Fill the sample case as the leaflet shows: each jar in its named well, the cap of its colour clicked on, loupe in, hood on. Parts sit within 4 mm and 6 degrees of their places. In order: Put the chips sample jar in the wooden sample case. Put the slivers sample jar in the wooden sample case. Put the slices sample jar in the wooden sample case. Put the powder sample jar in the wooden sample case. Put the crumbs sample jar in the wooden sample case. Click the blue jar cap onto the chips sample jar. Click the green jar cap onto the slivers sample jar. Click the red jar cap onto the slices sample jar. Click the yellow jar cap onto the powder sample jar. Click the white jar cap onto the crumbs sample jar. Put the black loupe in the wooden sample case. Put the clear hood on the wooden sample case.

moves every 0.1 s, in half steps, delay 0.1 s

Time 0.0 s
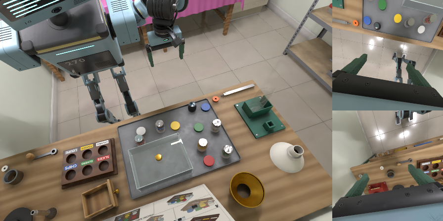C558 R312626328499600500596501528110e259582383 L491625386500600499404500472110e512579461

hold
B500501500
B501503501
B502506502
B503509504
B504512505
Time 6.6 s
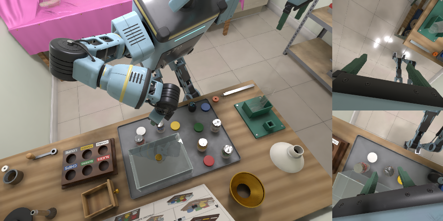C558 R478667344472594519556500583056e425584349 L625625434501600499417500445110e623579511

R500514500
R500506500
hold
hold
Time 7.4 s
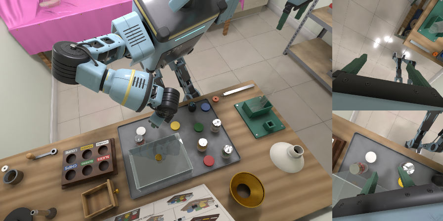C558 R477671344470594519554500584056e425586348 L626625434501600499417500445110e623579511

R459490497505478509500e477508506
R453490497506472511500
R453490497504468511500
R461494496504470511500
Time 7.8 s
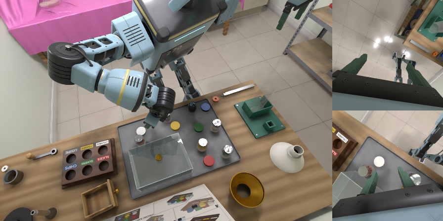C558 R468669343462591516538500592056e421587349 L625625434501600499417500445110e623579511

R468498498503474510500
R472504499502484506500
R474510498
R483512499
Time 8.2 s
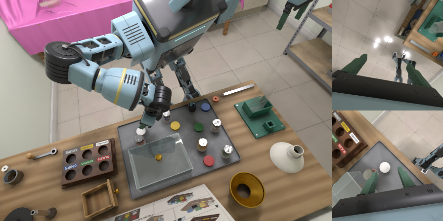C558 R461669343455588511523500597056e418587350 L626625434501600499417500445110e623579511

R494510500
hold
hold
hold
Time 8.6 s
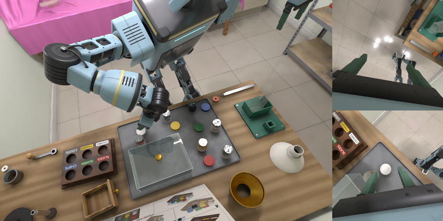C558 R459671343455588511524500597056e417589350 L626625434501600499417500445110e623579511

hold
R487508498
R477516495
R482522495
R491526497
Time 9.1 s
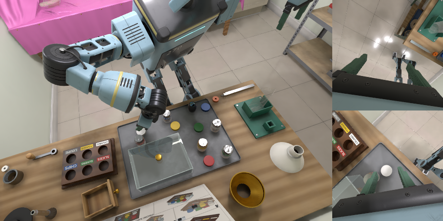C558 R457672342455588511524500597056e414590351 L626625434501600499417500445110e623579511

R498530501
R500532500
R500530500
R500526500
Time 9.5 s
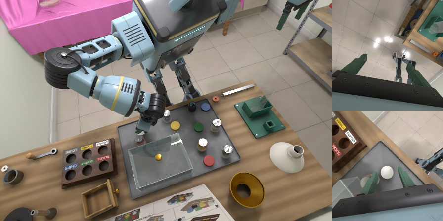C558 R456679342454588511524500597056e415593349 L626625434501600499417500445110e623579511

hold
R500504500
hold
R500500500500502500472
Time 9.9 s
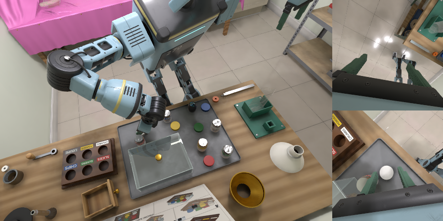C558 R456682342454588511524500597056e416594348 L625625434501600499417500445110e623579511

hold
hold
hold
hold
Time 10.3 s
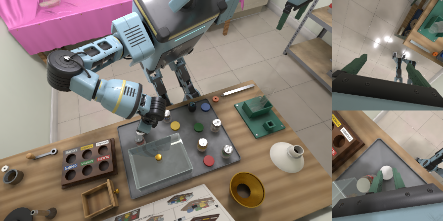C558 R456682342454588511524500597028e416594348 L625625434501600499417500445110e623579511

hold
hold
hold
R500500500500500500528
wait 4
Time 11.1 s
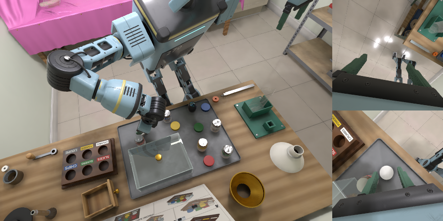C558 R456682342454588511524500597056e416594348 L625625434501600499417500445110e623579511

hold
R500492500
R500480500
R500466500500498500500
R500456500
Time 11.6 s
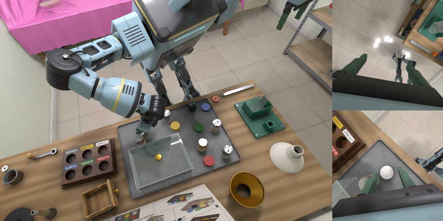C558 R456679342455588511524500597056e416593349 L625625434501600499417500445110e623579511

R500456500
R500464500
R500476500
R500488500
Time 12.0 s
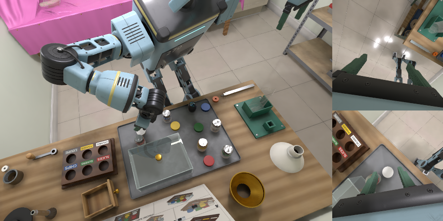C558 R456671342455588511524500597056e413590352 L625625434501600499417500445110e623579511

R499494498
hold
R500500500
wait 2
R515498508499500498500
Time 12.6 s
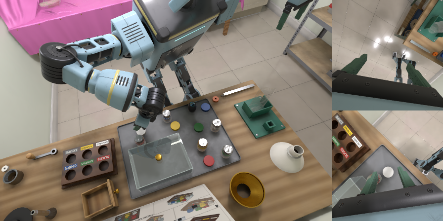C558 R456669342454588511524500597056e413589352 L625625434501600499417500445110e623579511

R533494517499500496500
R557488527498500494500
R578484538497500490500
R588486545498500486500e555476488
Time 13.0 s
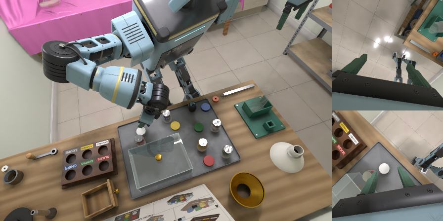C558 R463668345457590510524500597056e418586351 L625625434501600500417500445110e623579511

R590490542497500484500e553480489
R575502536498502488500
R558514529e551502481
R538524521501500496500e532522477
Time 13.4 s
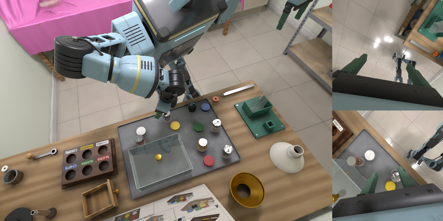C558 R480666354465593508524501597056e431581349 L625625434501600500417500445110e623579511

R520530510e519526481
R508524504e508522487
R503512501e501518491
R500504500e494510496
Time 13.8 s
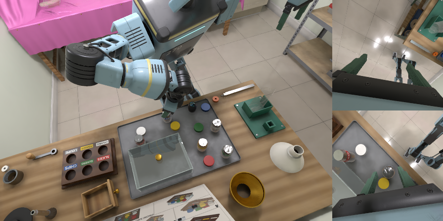C558 R486672357466594508524500597056e436586345 L625625434501600500417500445110e623579511

hold
R500500500
hold
hold
R501516497
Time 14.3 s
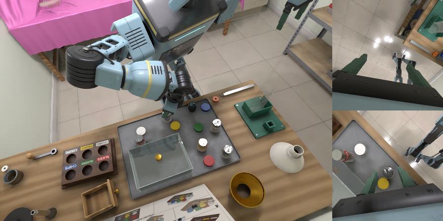C558 R486672357467594508524500597056e436587344 L625625434501600499417500445110e623579511

R503530497
R502538499e508530485
R500538500e503542482
R500534500e501536485
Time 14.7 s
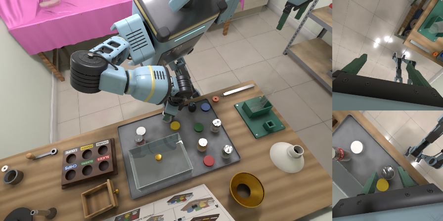C558 R486679356466594508524500597056e437590342 L626625434501600500417500445110e623579511

R500528500e506518492
R500516500
hold
R500500500
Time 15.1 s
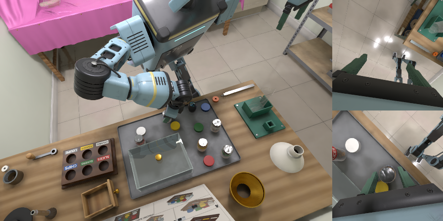C558 R486683356467594508523500597056e438595340 L626625434501600499417500445110e623579511

R500500500500502500472
hold
hold
hold
hold
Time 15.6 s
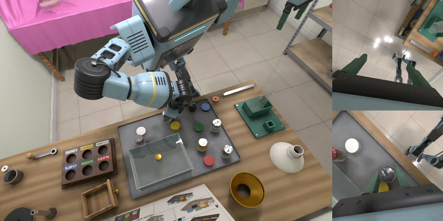C558 R486683356467594508524500597040e438595340 L625625434501600499417500445110e623579511

hold
R495486497
R484472495
R459466490
R434468484
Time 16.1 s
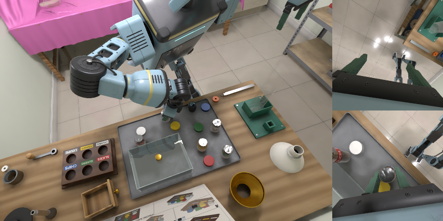C558 R484680356467594508524500597040e436594341 L626625434501600499417500445110e623579511

R414478476
R400486472
R396490471e375560549
R395490469e382576558
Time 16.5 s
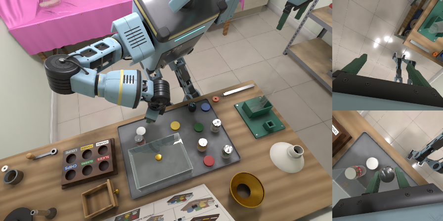C558 R465675350467594509525500597040e413597348 L625625434500600499417500445110e623579511

R396490465499498503500e393590565
R402492465
R428494473
R458496480
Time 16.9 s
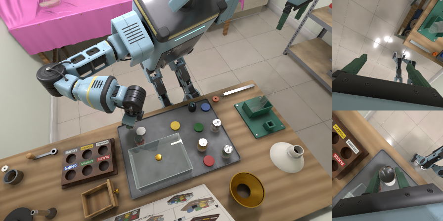C558 R444673344468594509524499597040e390617361 L625625434500600499417500445110e623579511

R472496484
R475496487
R475498487
R475498487
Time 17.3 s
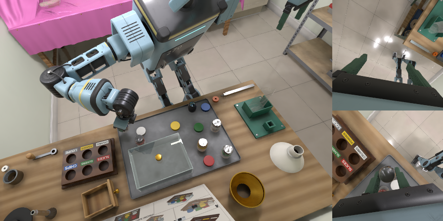C558 R438673341467594509524500597040e386625366 L626625434501600499417500445110e623579511

R475498487e488514514
R471496482e487500517 Le498498501
R460496473e485498520
R446494465e483500525 Le498498501
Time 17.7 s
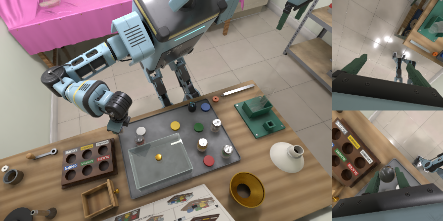C558 R432673337467594509524499597040e384628370 L626625434501600499417500445110e623579511

R441492460e481500525
R433492450498500501500e487500519
R424488434
R421490427
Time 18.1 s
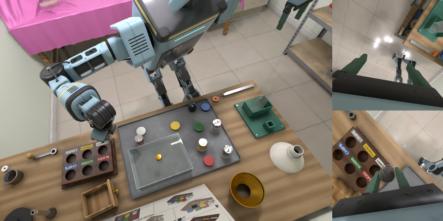C558 R418671327467594509524499597040e380628374 L625625434501600499417500445110e623579511

R422492422
R427492419
R432490415
R434490414
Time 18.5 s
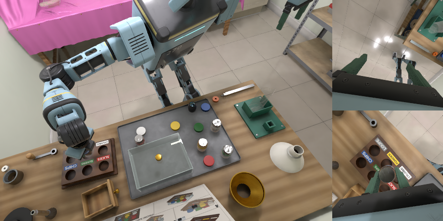C558 R402669311467594509524499597040e381627373 L625625434501600499417500445110e623579511

R437490417496498501500
R448494431
R459498446
R470506459
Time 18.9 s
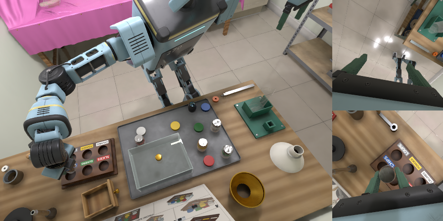C558 R390667295468594509524499597040e387623365 L625625434501600499417500445110e623579511

R480514471
R491514484
R498510494
hold
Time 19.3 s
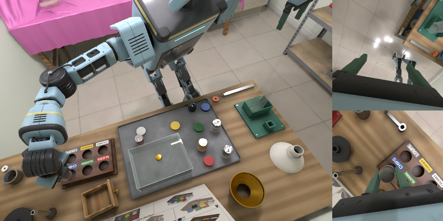C558 R386670290467594508524500597040e390621361 L625625434501600499417500445110e623579511

R500502500
hold
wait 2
R501508504
R500516506
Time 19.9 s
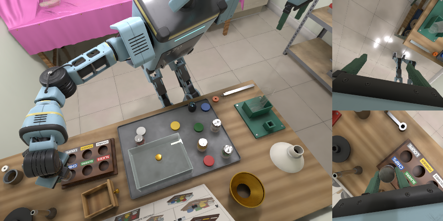C558 R386670290467594508524500597040e390621361 L625625434501600499417500445110e623579511

R499520509
R499520509
R499518504
R499518503
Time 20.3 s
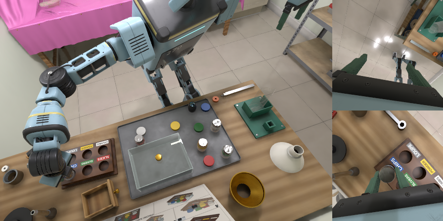C558 R386675292467594508524500597040e389622363 L625625434501600499417500445110e623579511

R500520500
R500524500
R500522500
R500518500
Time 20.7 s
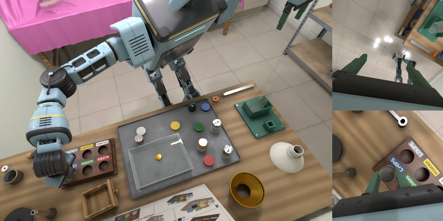C558 R385679292467594508524500597040e389623363 L625625434501600499417500445110e623579511

R500510500
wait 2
R500506500
R500508500
hold
